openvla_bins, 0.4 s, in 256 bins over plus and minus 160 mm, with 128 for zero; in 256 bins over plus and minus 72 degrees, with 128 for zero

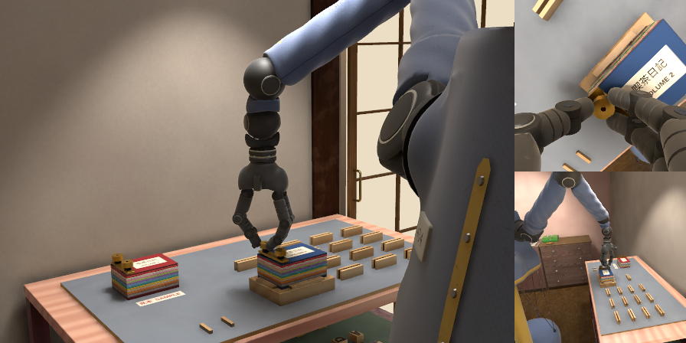R 15 152 1384, 2 98 19, 96 4 -28, 13, tips 0 -18 176, 15 17 177, -15 18 177. Base. Camera 552, -2 -98 -20

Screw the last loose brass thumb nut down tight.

129 128 129 129 202 142 1 128 128 128 128 128 128 128 128 128 128 128 128
